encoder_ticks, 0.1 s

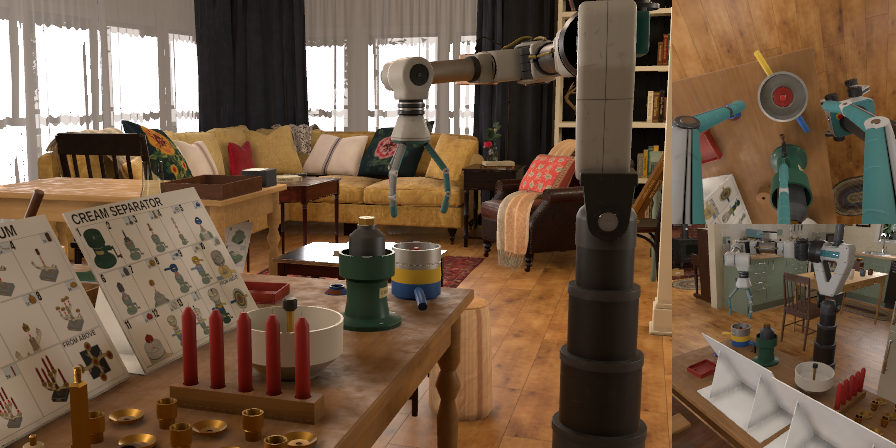R joints 85 76 -90 115 -94 85 87, 404 -320 206, 0 1 -100, -68 73 0, 132, tips 0 -72 200, 62 36 200, -63 36 200. Torso joints 414. Base. Camera 63 1535 457, 26 -95 -15, -96 -26 -1
3010,2908,1024,3355,979,3017,3032,132,0,-72,200,62,36,200,-63,36,200,414,0,0,2048

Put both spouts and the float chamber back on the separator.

2957,2943,1001,3333,938,2950,2955,132,0,-72,200,62,36,200,-63,36,200,414,0,0,2048
